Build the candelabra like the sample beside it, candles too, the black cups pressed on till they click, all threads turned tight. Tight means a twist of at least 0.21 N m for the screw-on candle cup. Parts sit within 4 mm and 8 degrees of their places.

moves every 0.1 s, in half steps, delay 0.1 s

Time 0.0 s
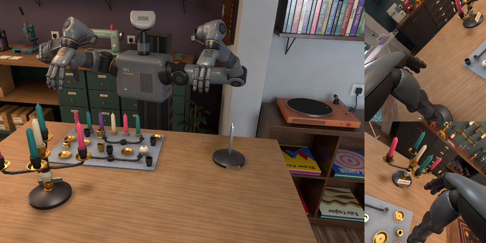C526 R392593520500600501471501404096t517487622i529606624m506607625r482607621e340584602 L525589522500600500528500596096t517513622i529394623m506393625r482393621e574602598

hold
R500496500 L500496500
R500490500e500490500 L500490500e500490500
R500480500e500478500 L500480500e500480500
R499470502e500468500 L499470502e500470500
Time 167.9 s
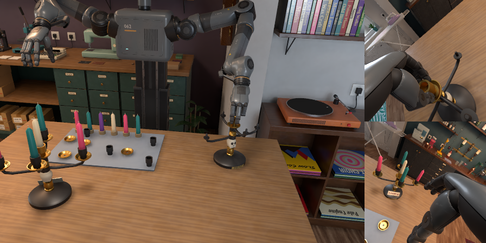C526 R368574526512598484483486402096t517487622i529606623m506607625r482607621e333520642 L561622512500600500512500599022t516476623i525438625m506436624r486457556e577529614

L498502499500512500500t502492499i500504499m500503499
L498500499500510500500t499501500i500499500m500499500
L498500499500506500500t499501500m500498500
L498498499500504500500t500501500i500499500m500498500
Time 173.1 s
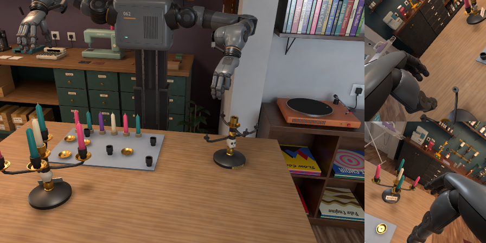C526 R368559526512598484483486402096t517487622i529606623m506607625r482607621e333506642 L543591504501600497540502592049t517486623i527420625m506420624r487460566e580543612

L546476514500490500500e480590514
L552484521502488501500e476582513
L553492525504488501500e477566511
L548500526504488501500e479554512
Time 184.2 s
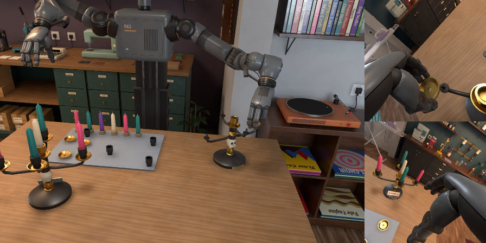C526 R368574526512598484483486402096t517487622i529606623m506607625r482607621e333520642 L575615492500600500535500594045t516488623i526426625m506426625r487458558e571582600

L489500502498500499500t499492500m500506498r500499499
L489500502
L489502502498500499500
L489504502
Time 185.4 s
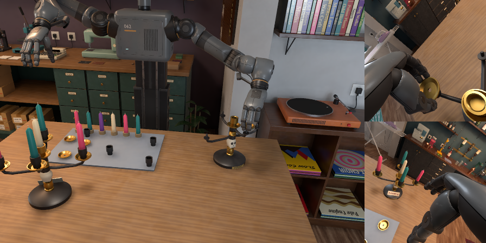C526 R368574526512598484483486402096t517487622i529606623m506607625r482607621e333520642 L570618492502600498535501594045t515489623i526427624m506427625r486457557e570584603

L500508500498500499500
L500506500
L500504500
L500506500
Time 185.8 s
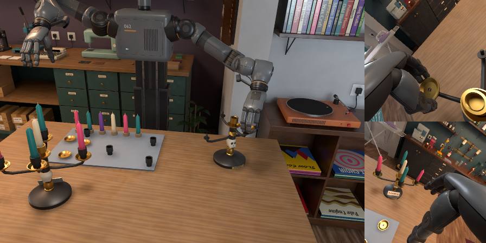C526 R368574526512598484483486402096t517487622i529606623m506607625r482607621e333520642 L570620493502600497535502594045t516489623i526427624m506427625r486457557e570585603

L501508498
L501510498t502491500i500502500
L500508500
L500510500t501490500i500504500
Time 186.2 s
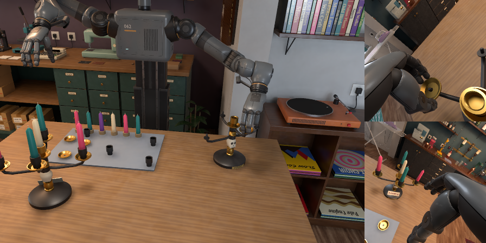C526 R368574526512598484483486402096t517487622i529606623m506607625r482607621e333520642 L570622493502600497535502594041t516487624i526428624m506430624r486457557e570586603

L498498499t501491499i500503500m500502500
Li500503500
Lt501491499i500503500m500503500
hold
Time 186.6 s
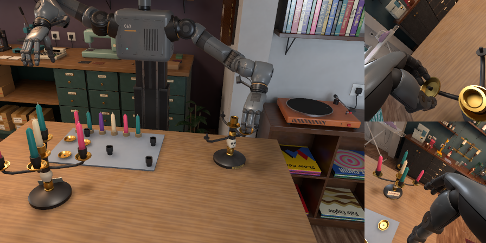C526 R369574526512598484483486402096t517487622i529606623m506607625r482607621e333520642 L570622493502600497535502594035t516484623i525432624m506433624r486457557e570586604

hold
hold
hold
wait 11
L503484492
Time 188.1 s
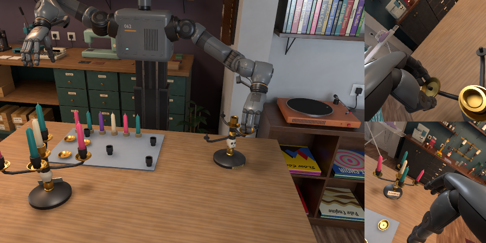C526 R368573526512598484483486402096t517487622i529606623m506607625r482607621e333520642 L570622493502600497535502594033t516484623i525433624m506435623r486457557e570586604

L510470489
L522470486t501490499i500502500m500502500
L528484487i500503500r500500501
L520492492t500496500i500503500m500503500
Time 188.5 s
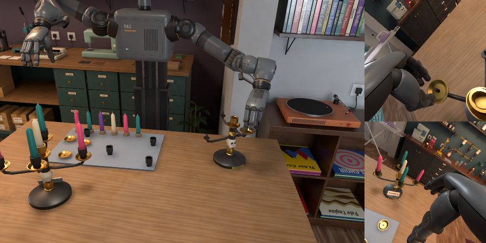C526 R368574526512598484482486403096t517487622i529606623m506607625r482607621e333520642 L573617491502600497535502594024t517475623i525435624m506436623r486457557e570583600

L511498500t499499501i500503500m500502501r500503510
R502500501 Lt499498501i500504500m500503501
Lt500497501i500504501m500504501
Lt500495500i500504500m500505500
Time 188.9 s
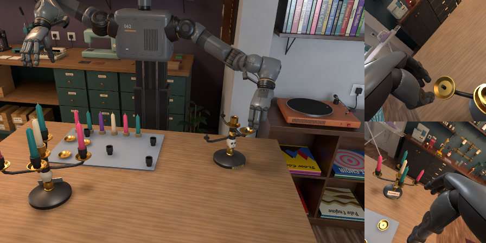C526 R368574526511598484483486403096t517487622i529606623m506607625r482607621e333520642 L575616490502600497535502594018t517473623i525438624m506438624r487460565e570583600

Lt500495500i499505500m500505500
L496498499t500495500i499506500m500505500
R499498502 Lt500495500i499505500m500505500
Lt500495500i500505500m500504500
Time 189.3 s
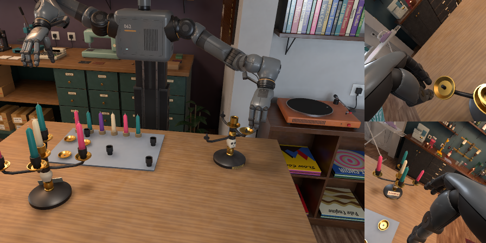C526 R368574526512598484483486402096t517487622i529606623m506607625r482607621e333520642 L575616490502600497535502594005t517467624i524445625m506445625r487460567e570583600

Lt500495500
Lt500495500
Lt500495500i500501499
L490496503t500504500i501493500m500492500
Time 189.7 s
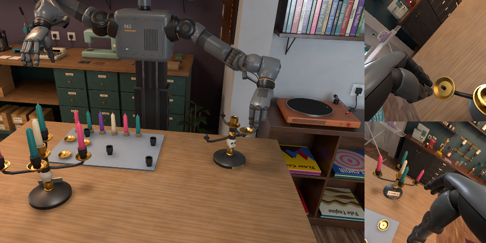C526 R368574526512598484483486402096t517487622i529606623m506607625r482607621e333520642 L575616490502600497535502594000t517461624i524448625m506448625r487460567e570583600

L475490506500502500500t500510500i501490499m500487500
L454488511500504500500t500516500i502482500m500483500
L428492517500506500500t500518500i502481500m500483500
L408500521502510501500t500518500i502481500m500482500
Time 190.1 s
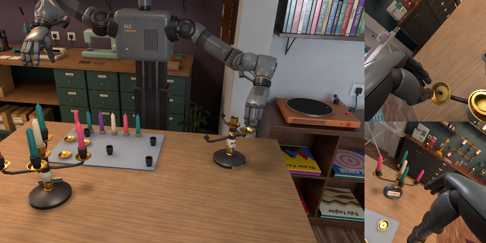C526 R368574526512598484483486402096t517487622i529606623m506607625r482607621e333520642 L570615491502600497536502593016t517470624i525438624m506436625r487460567e570583601

L396508523502512501500t500517500i502484500m500484500
L392512523499514502500m500489500
L392514523499514502500
R500500500 L392516523502516501500
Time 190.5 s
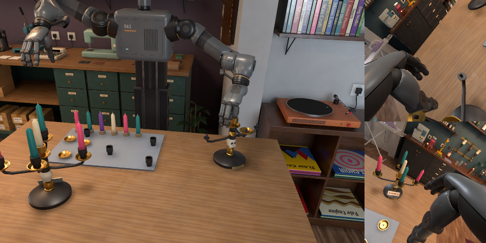C526 R368574526512598484483486402096t517487622i529606623m506607625r482607621e333520642 L548616496502600497544502590058t517490624i527416625m506416625r487460567e570587605

L391516525502516501500
L392516523499516502500
L390518523499516502500
L392518523500516500500
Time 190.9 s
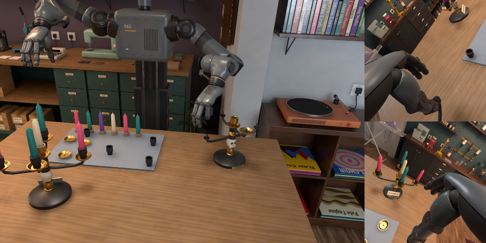C526 R368574526512598484483486402096t517487622i529606623m506607625r482607621e333520642 L525619501501600497554502584062t517493624i527415625m506414625r487460567e567591604

L392520523502516501500
L392520523501518503500
L392520523499518502500
L392520523500518500500
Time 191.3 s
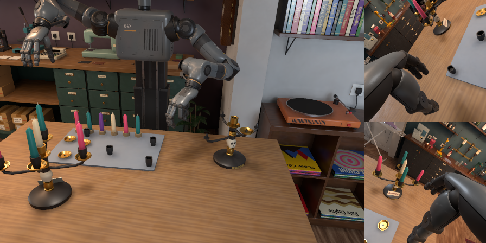C526 R368574526511598484483486402096t517487622i529606623m506607625r482607621e333520642 L501624506500600498564502577062t517493624i527415625m506414625r487460567e561596599

L392522523500516500500
L395522522499516502500
L392522523501518503500
L394524524501518503500
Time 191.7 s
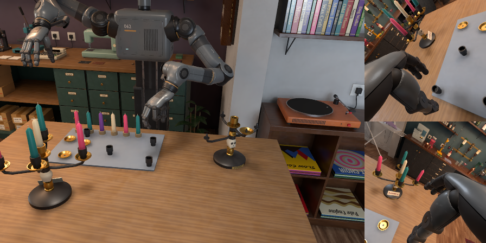C526 R368574526511598484483486402096t517487622i529606623m506607625r482607621e333520642 L474629511500600498575502567062t517493624i527415625m506414625r487460567e550602591

L394524524500516500500
L395524522500516500500
L393524522499516502500
L392526523499516502500
